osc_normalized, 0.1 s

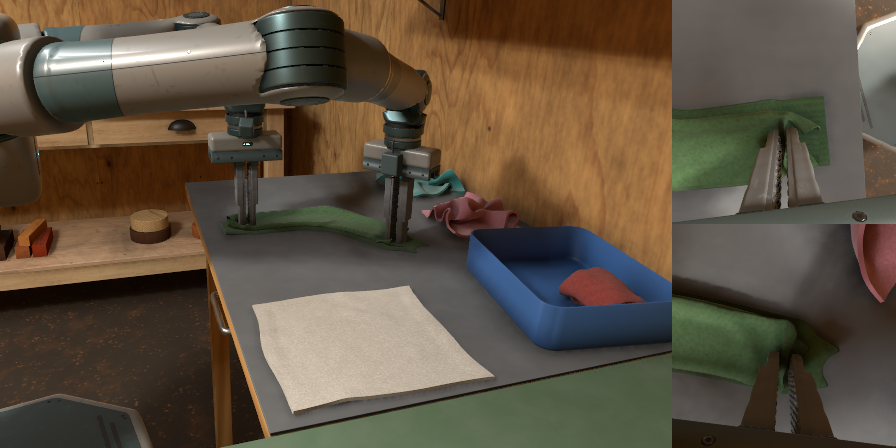R 677 -354 817, 0 0 -100, 44 -90 0, 11. L 465 -160 817, 0 0 -100, -98 20 0, 7. Base. Camera 76 -1135 1203, 48 80 -35, 86 -51 3

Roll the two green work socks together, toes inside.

[0.000, -0.005, 0.000, 0.003, 0.002, -0.001, 0.74, -0.005, 0.002, 0.000, 0.000, 0.000, 0.000, 0.74, 0.000, 0.000, 0.000]
